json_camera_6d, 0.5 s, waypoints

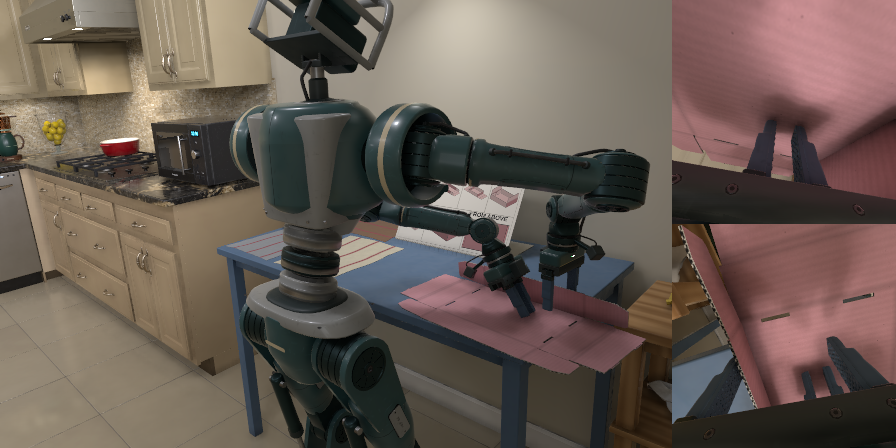R 507 168 1175, 6 96 27, -78 22 -58, 90. L 445 201 1213, 43 89 -16, 72 -23 65, 18. Base. Camera 1374, -7 -96 -28
{"right": {"position": [0.507, 0.168, 1.175], "rotation": [0.618, 0.175, -0.766, -0.783, 0.216, -0.583], "gripper": 0.090}, "left": {"position": [0.445, 0.201, 1.213], "rotation": [-0.544, 0.392, 0.742, 0.723, -0.229, 0.652], "gripper": 0.018}, "base": [0.000, 0.000, 0.000]}

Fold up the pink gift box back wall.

{"right": {"position": [0.522, 0.145, 1.173], "rotation": [0.619, 0.176, -0.766, -0.783, 0.215, -0.583], "gripper": 0.100}, "left": {"position": [0.444, 0.207, 1.218], "rotation": [-0.550, 0.381, 0.743, 0.722, -0.231, 0.653], "gripper": 0.085}, "base": [0.000, 0.000, 0.000]}
